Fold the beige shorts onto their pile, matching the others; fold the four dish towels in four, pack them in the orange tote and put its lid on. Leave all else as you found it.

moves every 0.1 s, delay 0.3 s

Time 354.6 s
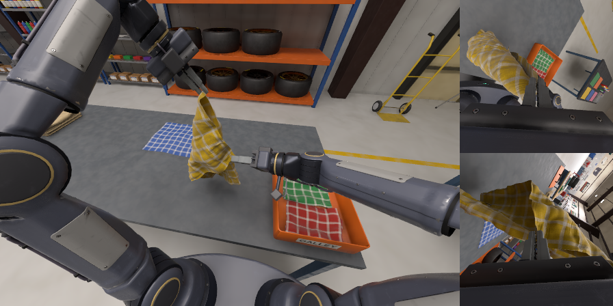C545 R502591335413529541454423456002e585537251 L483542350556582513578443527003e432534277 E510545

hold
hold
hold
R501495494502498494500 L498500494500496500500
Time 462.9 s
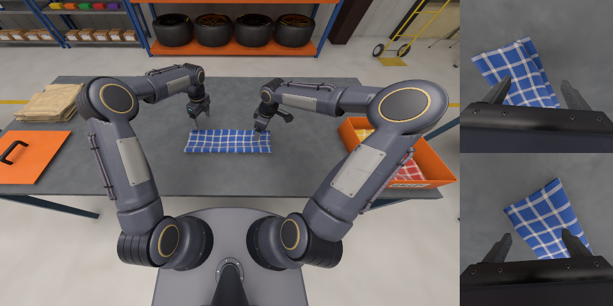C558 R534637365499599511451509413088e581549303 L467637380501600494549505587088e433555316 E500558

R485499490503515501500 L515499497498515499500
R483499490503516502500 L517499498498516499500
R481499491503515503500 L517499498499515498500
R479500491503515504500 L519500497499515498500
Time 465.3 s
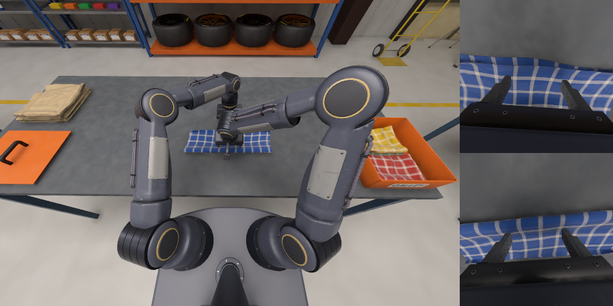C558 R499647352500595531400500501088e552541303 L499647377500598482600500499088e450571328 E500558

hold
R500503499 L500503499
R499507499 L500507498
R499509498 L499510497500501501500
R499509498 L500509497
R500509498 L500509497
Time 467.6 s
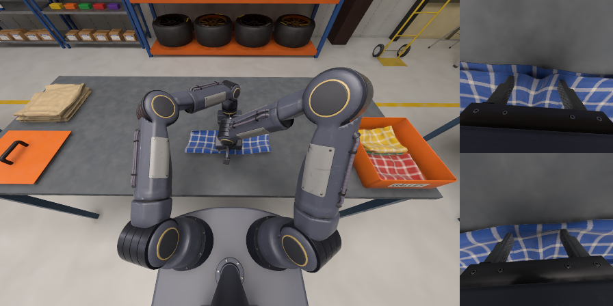C558 R498654352500595531400500501082e548544307 L499654375500599483600500499076e449573330 E500558

hold
R500501499499500500495 L500502499500500500495
hold
hold
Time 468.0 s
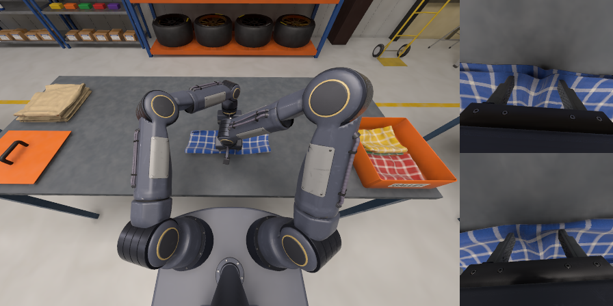C558 R498654352500595531400500501077e548544307 L499654375500599483600500499076e449573330 E500558

hold
R500501499500500500494 L499501499500500500494
hold
hold
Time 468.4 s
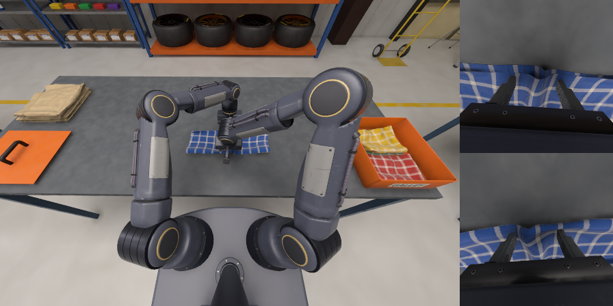C558 R498654352500595531400500501072e548544307 L499654375500599483600500499072e449573330 E500558

hold
R501501499500499500495 L500502499500501501495
hold
R501501499500500500500 L500501499500500500500
hold
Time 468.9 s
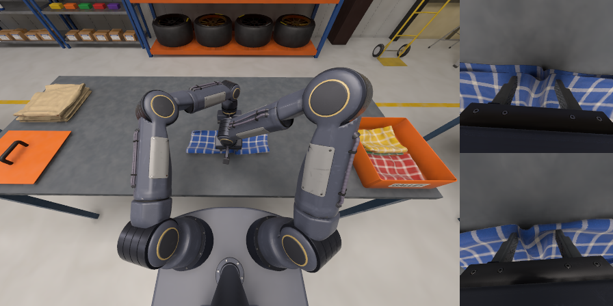C558 R498654352500595531400500501066e548544307 L499654375500599483600500499066e449572330 E500558

R500501499500500500495 L500502499500500500495
hold
hold
hold
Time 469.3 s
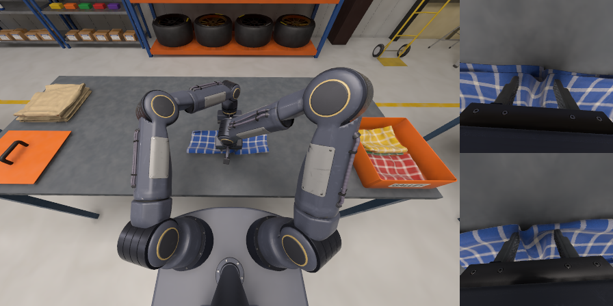C558 R498654352500595531400500501061e548544307 L499654375500599483600500499061e449572330 E500558

R500501499500500500494 L500501499499500500494
hold
hold
hold
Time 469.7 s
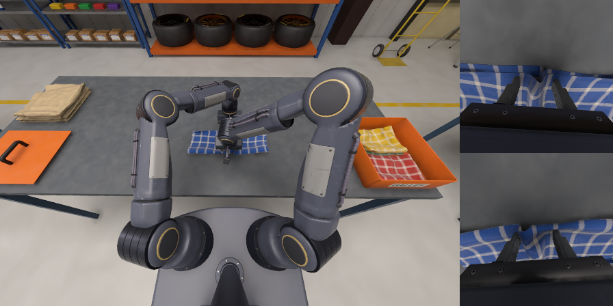C558 R498654352500595531400500501051e548544307 L499654375500599483600500499051e449573330 E500558

R500501499500500500495 L499502499500500500495
hold
hold
hold
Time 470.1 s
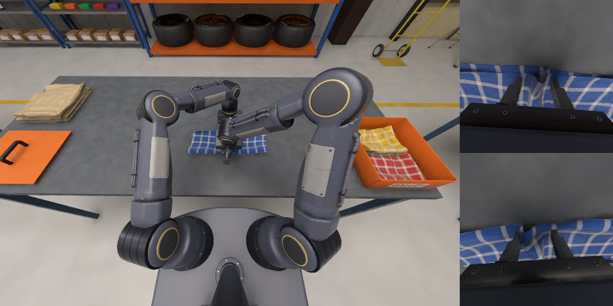C558 R498654352500595531400500501046e548544307 L499654375500598482600500499046e449573330 E500558

R500501499500500500494 L499502499500500501494
hold
hold
L499502499500500500500
R501501498500500500495 L499502499500500500494
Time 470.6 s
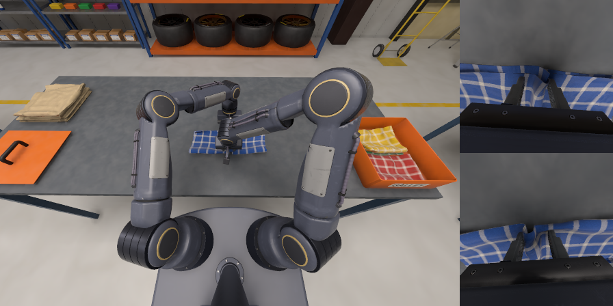C558 R498654352500595531400500501040e548544307 L499654375500598483600500499040e449573330 E500558

hold
R500501499 L499502499
hold
R500501499499500500494 L499502499500500501495
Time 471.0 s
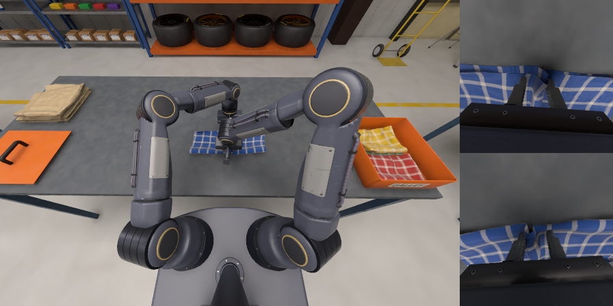C558 R498654352500595531400500501035e548544307 L499654375500599483600500499035e449573330 E500558

hold
hold
hold
R500501499500500500495 L499502499500500500494
hold
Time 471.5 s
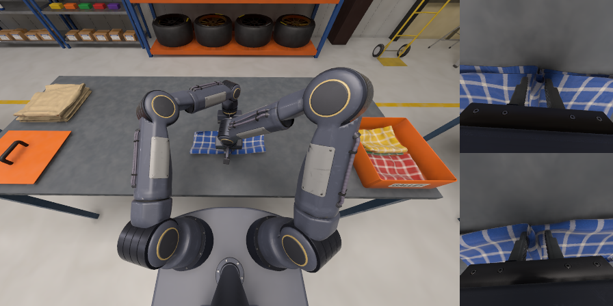C558 R498654352500595531400499501029e548544307 L499654375499599483600500499030e449573330 E500558

hold
hold
R500501499500500499494 L499502499500500500494
hold
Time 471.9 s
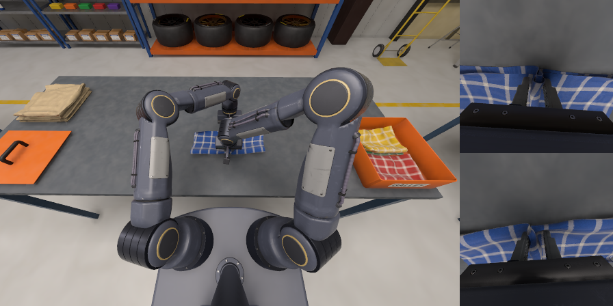C558 R498654352500595531400499501025e548544307 L499654375500599483600500499024e449573330 E500558

hold
hold
R500501499500500500494 L499502499500500501494
Le499506503
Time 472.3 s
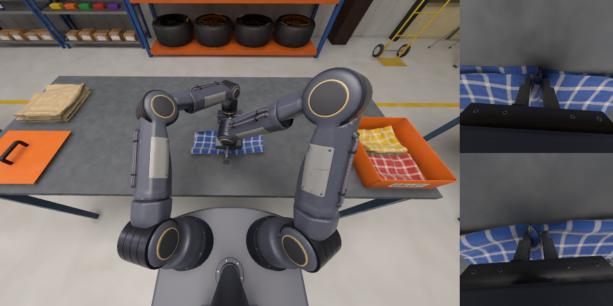C558 R498654352501595531400500501019e548544307 L499654375500599483600500499019e449572330 E500558

hold
hold
hold
R500501499500499500493 L499503499500500500493
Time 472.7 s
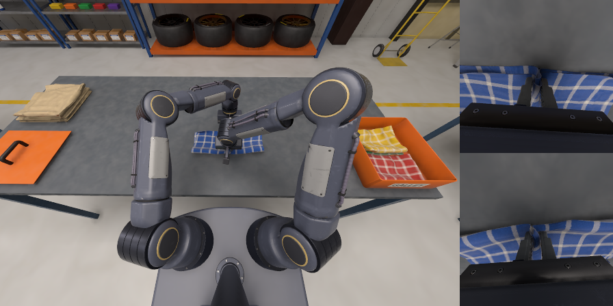C558 R498654352501595531400500501014e548544307 L499654375499599483600500499014e449573330 E500558

R500501499500499500493 L499502499500500500493
L500502499
hold
hold
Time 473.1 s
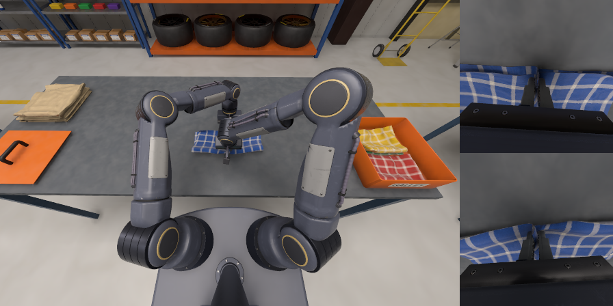C558 R498654352500595531400500501007e548544307 L499654375499599483600500499006e448573330 E500558

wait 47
R500497498 L500498500
R500493498 L500493500
R500488498 L501488500
R500485498 L501485499500500499500
R500484498499501501500 L500483499
R500482499 L499481500
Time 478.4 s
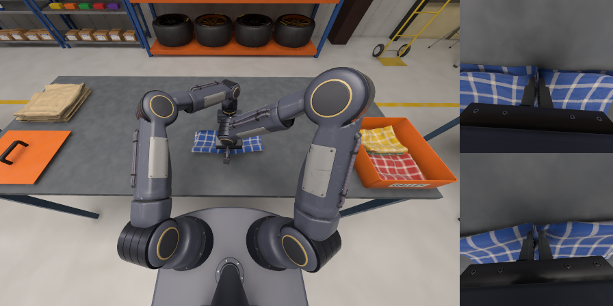C558 R498653351500595531400500501007e548543306 L499653375499598483600501499005e448573330 E500558

R500479498500500500500 L499478499
R500476497 L499476498
R498472496 L498472497
R498470496 L499469497
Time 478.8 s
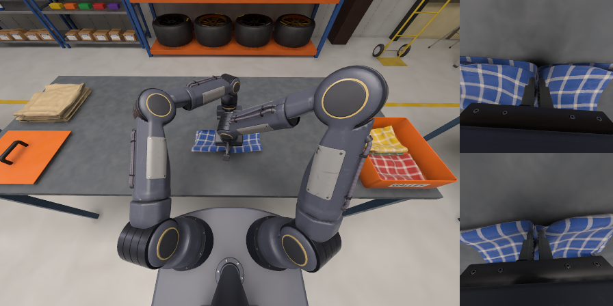C558 R498646351500595530400499501007e552541303 L499646375500598483600500499005e448570328 E500558

R498468495e510494490 L498467496
R498467494 L498467495
R497467494 L497467494
R496469493 L497469493
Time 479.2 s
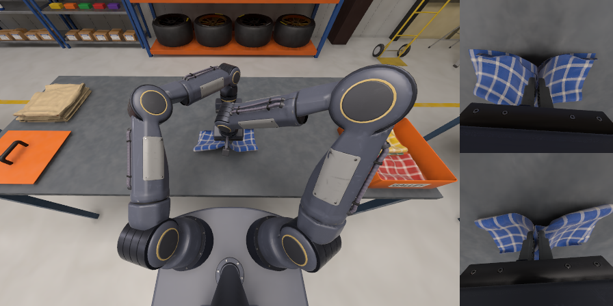C558 R498635350500595531400500501007e555538298 L498635375500598483600500499005e448566326 E500558

R494470492500500501500 L494470492500500501500
R492471490500500502500 L492471490500500502500
R488472488500500502500 L488471488500500503500
R486473486500500502500 L485473486500500503500
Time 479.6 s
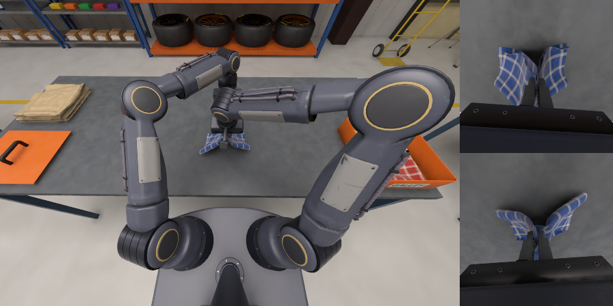C558 R497622348500595531400500501007e558535293 L497622372500598483600500499005e447560322 E500558

R483477486500500502500 L483477486500500503500
R482481486500500503500 L482481487499500503500
R480486487500500504500 L481485487499500503500
R479489487499500504500 L479489488500500503500
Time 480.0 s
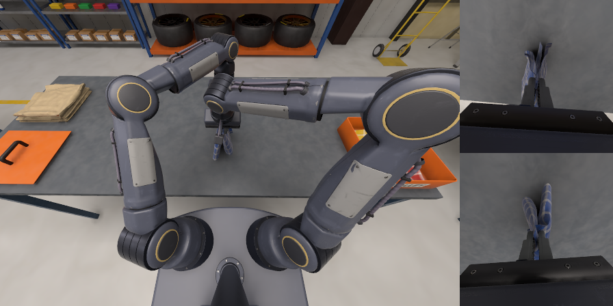C558 R492610344497595531400497501007e559533288 L493611368497598483600503499005e444554318 E500558

R476492487499500504500 L476492487500500504500
R475493488500500504500 L474493488500500504500
R473495488500500504500 L473495489500500504500
R472496489500500504500 L473496489500500504500
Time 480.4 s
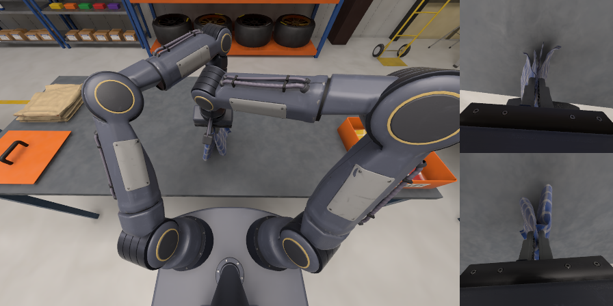C558 R484604339493595531400492501007e557532287 L485604363493598482600507499005e440549312 E500558

R482498492 L482498493500500503500
R493499496 L493498497
hold
hold
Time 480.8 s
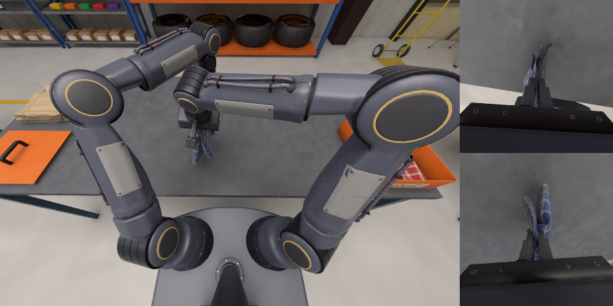C558 R473602334488594530401487501007e552532288 L474602359487598482599513499005e434545307 E500558

hold
hold
hold
hold
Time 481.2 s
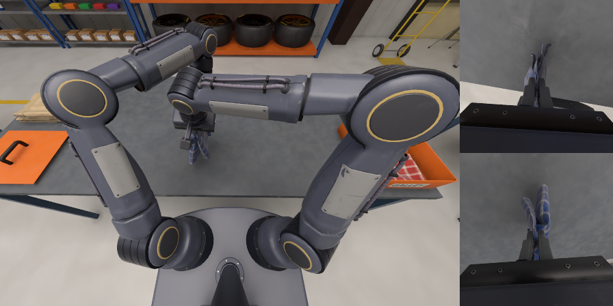C558 R471602334487594530401486501007e551532288 L472602358486597482599514499005e433545306 E500558

hold
hold
hold
hold
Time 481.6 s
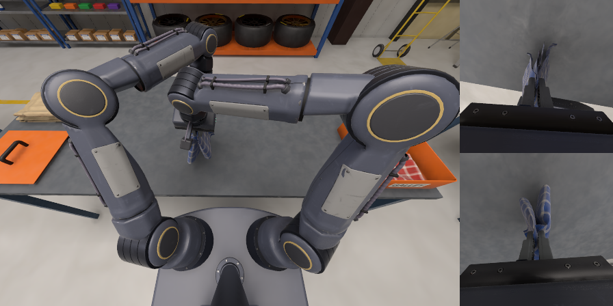C558 R472602334487594530401486501007e551532288 L472602358486597482599514499005e433545306 E500558

hold
hold
hold
hold
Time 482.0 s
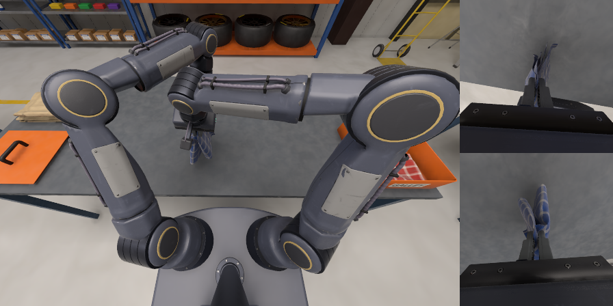C558 R472602334487594530401486501007e551532288 L472602358486597482599514499005e433545306 E500558

hold
hold
hold
hold
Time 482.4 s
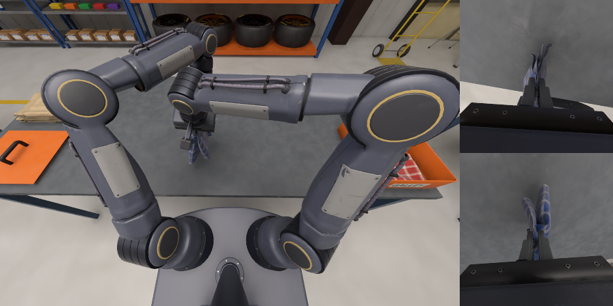C558 R472602334487594530401486501007e551532288 L472602358486597482599514499005e433545306 E500558

hold
hold
hold
hold
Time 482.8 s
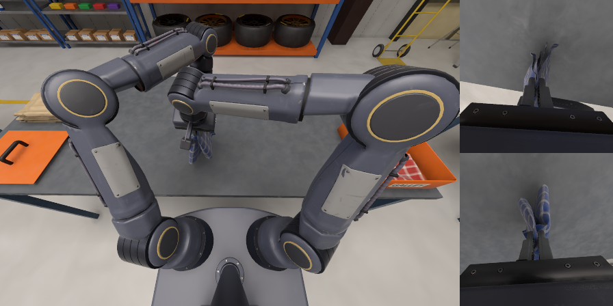C558 R472602334487594530401486501007e551532288 L472602358486597482599514499005e433545306 E500558

hold
hold
hold
hold
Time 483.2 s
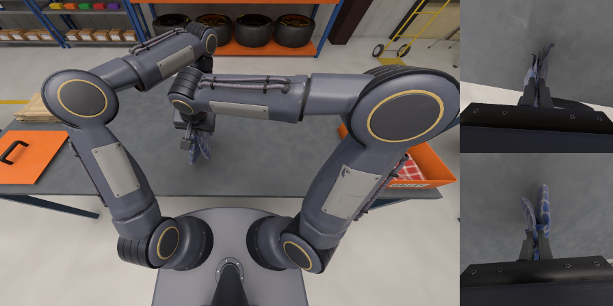C558 R472602334487594530401486501007e551532288 L472602358486597482599514499005e433545306 E500558

B500497500
B499491500
B498483500
B496475500
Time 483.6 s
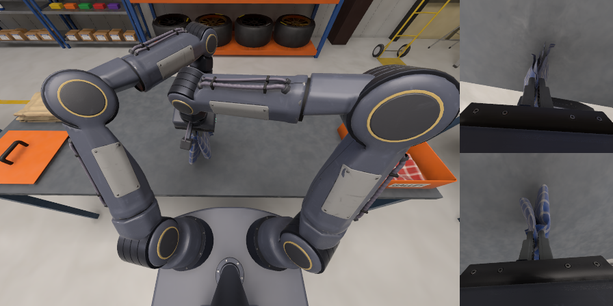C558 R472602334487594530401486501007e551532288 L472602358486597482599514499005e433545306 E500558

B495468500
B495461500
B494455499
B493449499
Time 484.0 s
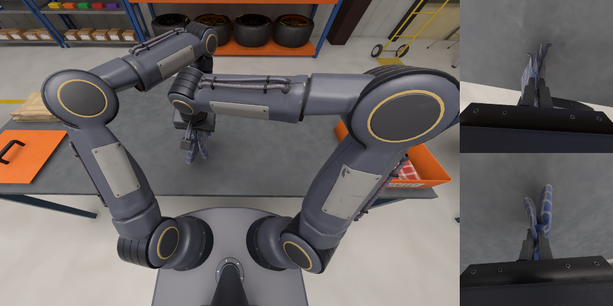C558 R472602334487594530401486501007e552532288 L472602358486597482599514499005e433545306 E500558

B492444500
B492439500
B491434500
B491431499
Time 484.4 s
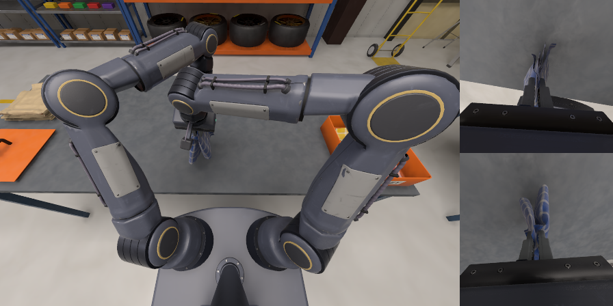C558 R472602334487594530401486501007e552532288 L472602358486597482599514499005e433545306 E500558

B491428499
B490425499
R502499499 B490426500
B490425500
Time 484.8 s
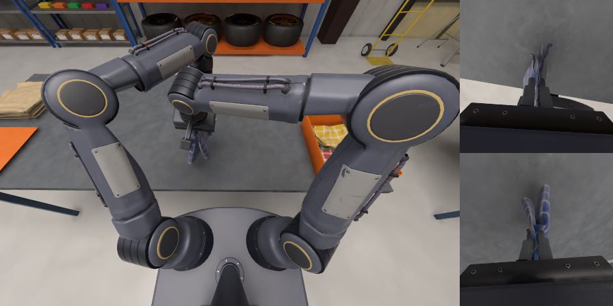C558 R472602334487594530401486501007e551532288 L472602358486597482599514499005e433545306 E500558

B490427499
B490427499
B490429500
B491432500
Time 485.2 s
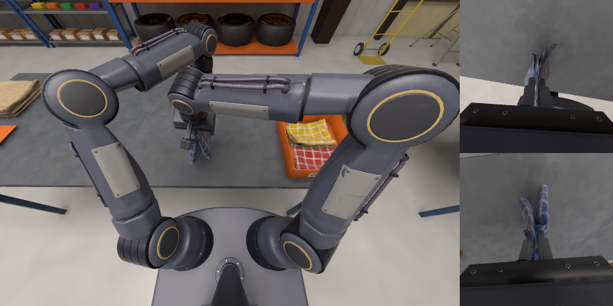C558 R471602334487594531401486501007e551532288 L472602358486597482599514499005e433545306 E500558

B491434500
B492438499
B492443499
B493449499
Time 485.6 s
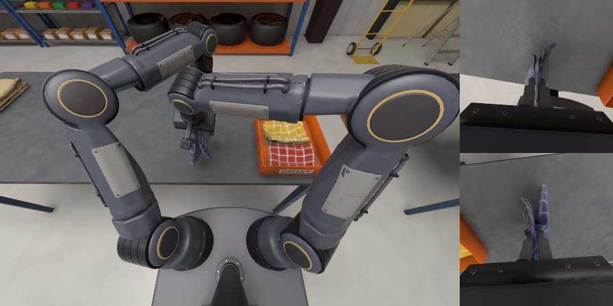C558 R472602334487594530401486501007e551532288 L472602358486597482599514499005e433545306 E500558

B494455500
B495462500
B496468500
B497476500
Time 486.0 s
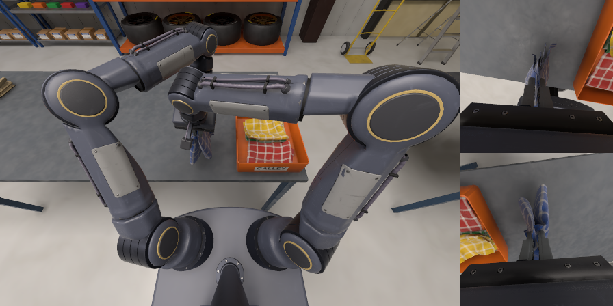C558 R471602334487594530401486501007e551532288 L472602358486597482599514499005e432545306 E500558

B498483500
B499491500
hold
hold
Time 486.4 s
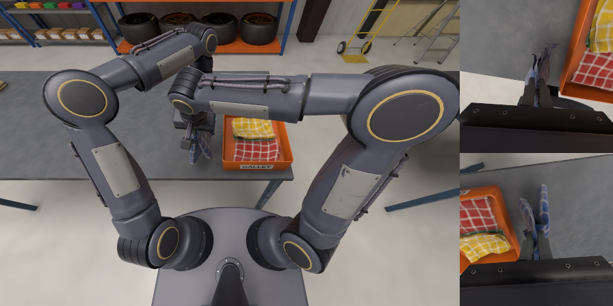C558 R471602334487594530401486501007e551532288 L472602358486597482599514499005e432545306 E500558

hold
hold
hold
hold
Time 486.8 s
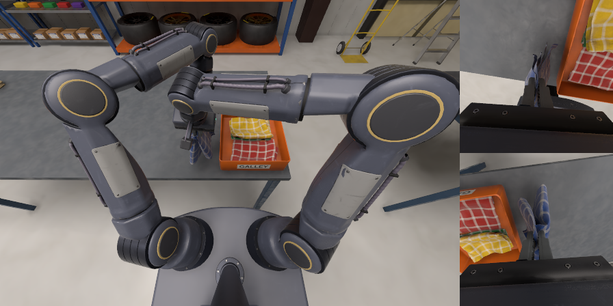C558 R472602334487594530401486501007e551532288 L472602358486597482599514499005e433545306 E500558

hold
hold
hold
hold
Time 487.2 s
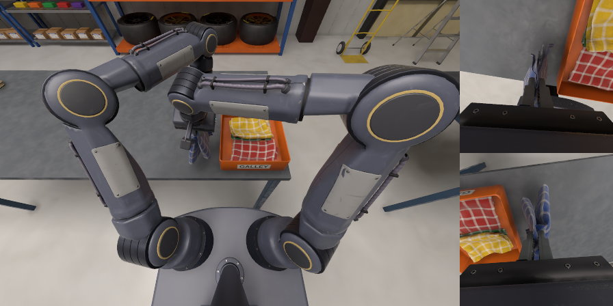C558 R472602334487594530401486501007e551532288 L472602358486597482599514499005e433545306 E500558

hold
hold
hold
hold
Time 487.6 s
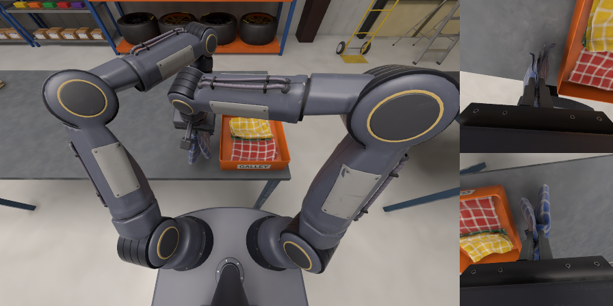C558 R472602334487594530401486501007e551532288 L472602358486597482599514499005e433545306 E500558

hold
hold
hold
hold
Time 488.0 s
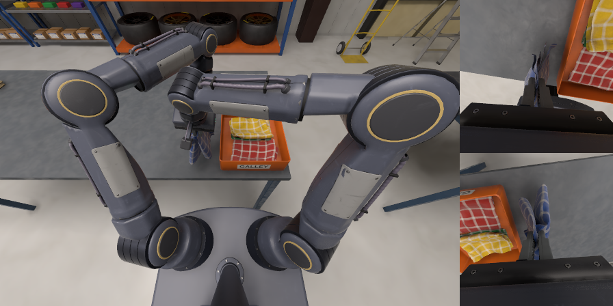C558 R472602334487594530401486501007e551532288 L472602358486597482599514499005e433545306 E500558

hold
hold
hold
hold
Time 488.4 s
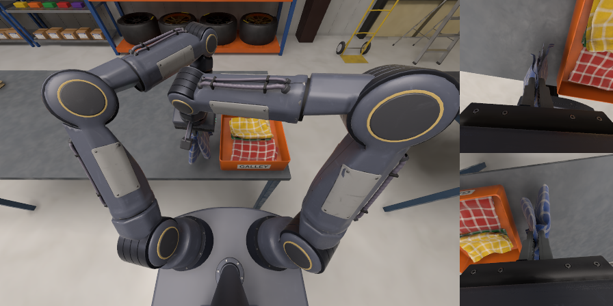C558 R472602334487594530401486501007e551532288 L472602358486597482599514499005e433545306 E500558

hold
hold
hold
hold
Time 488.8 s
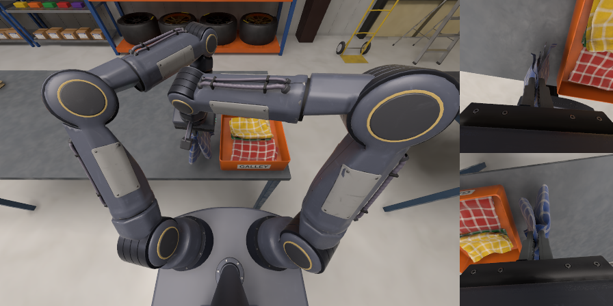C558 R472602334487594530401486501007e551532288 L472602358486597482599514499005e433545306 E500558

hold
hold
hold
R502500499 L501500499
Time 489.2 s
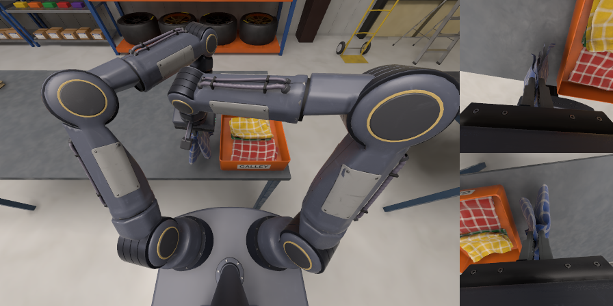C558 R472602334487594530401486501007e551532288 L472602358486597482599514499005e433545306 E500558

R507503499500500501500 L507503499500500501500
R514506500500500502500 L514505500500500502500
R518507500500500503500 L518507500500500503500
R519508500500500503500 L518507500501500503500
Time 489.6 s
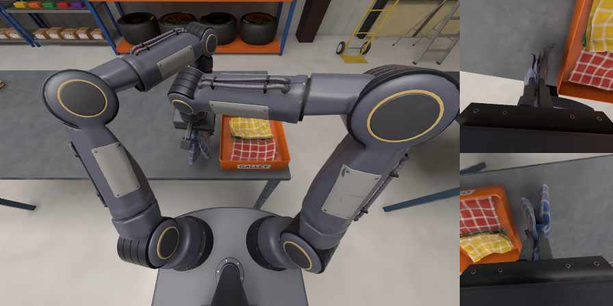C558 R472602334487594530401486501007e551532288 L472602358486597482599514499005e433545306 E500558

R518508499500500503500 L517508499501500503500
R517508500500499503500 L517507499500499503500
R517507500500499503500 L517508500500499503500
R518508500500500503500 L517508500501500503500
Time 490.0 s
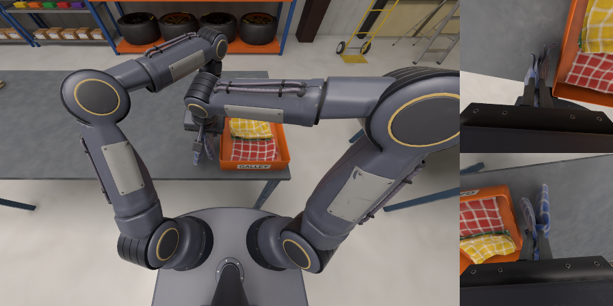C558 R478605334484594531402483501007e557531285 L478605358483597482599517499005e437546309 E500558

R517508499501500503500 L517508499501500503500
R517508499501500503500 L517507499500500503500
R517507499500500503500 L517507499500500503500
R517508499 L517508499
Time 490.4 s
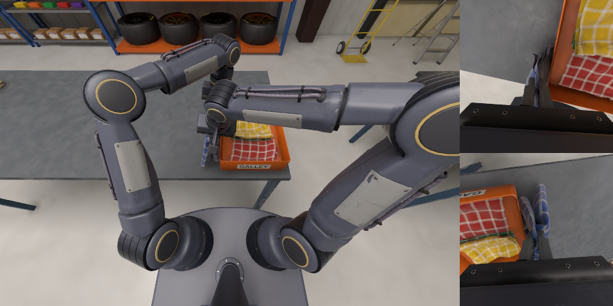C558 R485608335479593531402478500007e563531282 L485609359479596483598521500005e443549312 E500558

R517508498500500502500 L517508499500500502500
R517508499 L516508499500500502500
R517508499500500502500 L516507499500500502500
R516508499500500502500 L516508499500500502500
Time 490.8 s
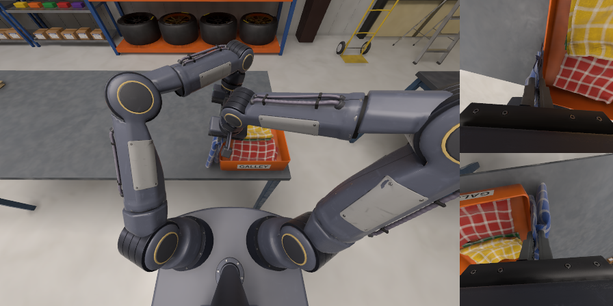C558 R492612335476592531403475500007e568531277 L492612358475595483597525500005e450551315 E500558

R516508499500500502500 L516508499
R516508499 L516508499501500502500
R517508499500500502500 L517508499
R517508499 L518508499500500501500
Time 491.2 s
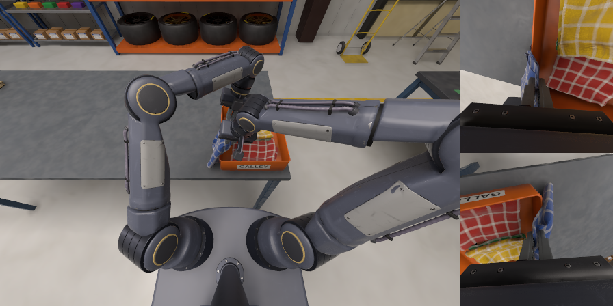C558 R499616335473591531404472500007e572530273 L499615359472594482596528500005e456554317 E500558

R518509499 L518509499
R517509499 L518509499
R518509499500500499500 L518509499500500499500
R519510498500500498500 L519510499
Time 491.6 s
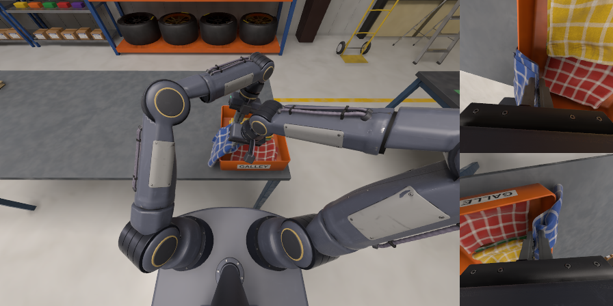C558 R506619335471590531405469500007e575530270 L506619359470594483595530500005e463558319 E500558

R519510499 L519510500501500498500
R520510499500500499500 L519510499
R519510499500500499500 L519510499500500498500
R518509499500500498500 L518510499
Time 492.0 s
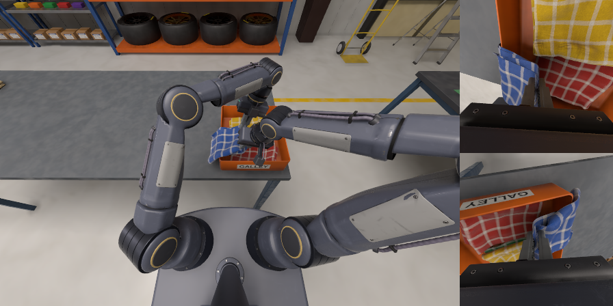C558 R514623335472591531405470500007e577531267 L514623359471594482595530500005e470562320 E500558

R511506499 L511506499
hold
hold
R499499499
